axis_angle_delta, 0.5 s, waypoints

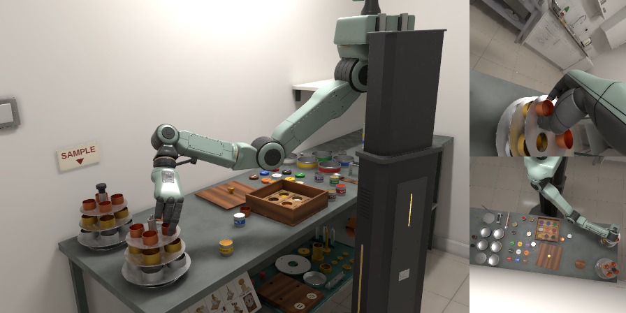R 56 701 155, 2 20 -98, -99 14 0, 21, tips 19 28 148, 20 83 150, 8 54 76, -13 51 68. Camera -949 967 657, 86 -42 -28, -44 -89 -4

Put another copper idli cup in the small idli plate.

position: 0.0 0.0 0.2; rotation: 0.75 -0.10 -0.65 0.2; gripper: 2.4; thumb: 0.0 -0.3 0.0; index: 0.0 0.1 0.0; middle: 0.0 0.0 0.1; ring: 0.0 0.0 0.0
